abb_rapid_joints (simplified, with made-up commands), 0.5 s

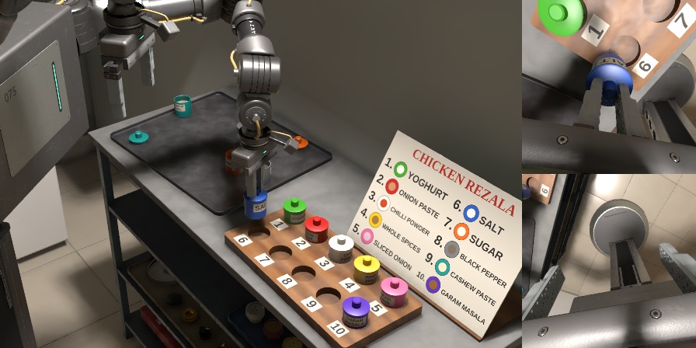R joints 145 1 -93 112 -61 49 -147, 316 25 497, 0 0 -100, 0 -100 0, 110. L joints 93 46 -113 116 -70 -7 140, 444 312 130, 0 0 -100, -32 -95 0, 16. Torso joints 831. Base. Camera 847 -1033 1110, -23 80 -56, 96 28 0
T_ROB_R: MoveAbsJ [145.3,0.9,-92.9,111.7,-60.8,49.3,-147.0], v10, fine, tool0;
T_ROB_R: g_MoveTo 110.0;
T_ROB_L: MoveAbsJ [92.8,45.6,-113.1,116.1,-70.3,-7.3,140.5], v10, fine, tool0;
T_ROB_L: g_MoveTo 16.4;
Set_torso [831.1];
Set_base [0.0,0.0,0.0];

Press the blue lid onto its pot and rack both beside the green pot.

T_ROB_R: MoveAbsJ [145.3,1.0,-92.9,111.7,-60.8,49.3,-147.1], v10, fine, tool0;
T_ROB_L: MoveAbsJ [91.8,40.7,-112.2,112.9,-70.0,-6.9,142.4], v80, fine, tool0;
T_ROB_L: g_MoveTo 0.4;
